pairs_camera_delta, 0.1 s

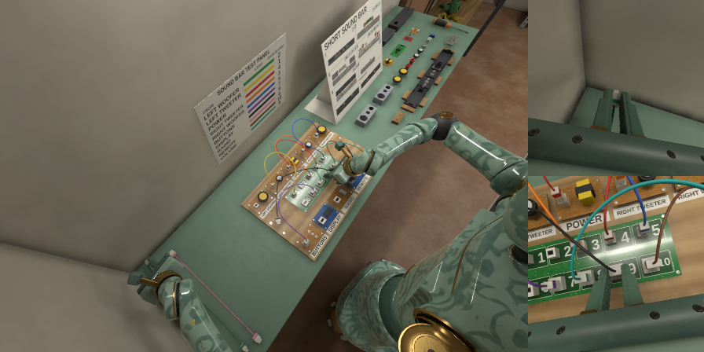R 253 -11 926, -34 15 93, 63 -69 35, 17. L -334 257 694, -68 -11 72, 53 -75 39, 11. Base. Camera 869, -6 -49 -87

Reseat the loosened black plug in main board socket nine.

R: position x=+1 y=+1 z=+0 rotation rx=+0.0 ry=+0.0 rz=+0.0 grip=+15 | L: position x=+0 y=+0 z=+0 grip=-11 | base forward=+0 left=+0 turn_left=+0.0
